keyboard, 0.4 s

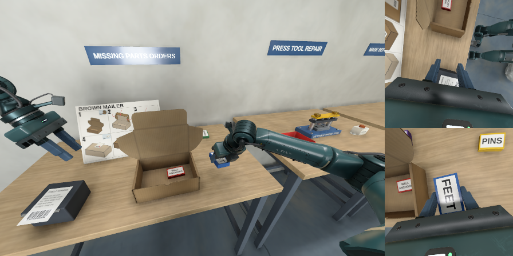R 116 383 421, -19 88 43, 95 6 31, 54. L -375 256 313, 41 91 7, 22 -2 -98, 40. Base. Camera 489, 0 48 88, 100 0 0

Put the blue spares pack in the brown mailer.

R> a88 r21 s18 i1 q7 j1 x2 L> d26 r2 w41
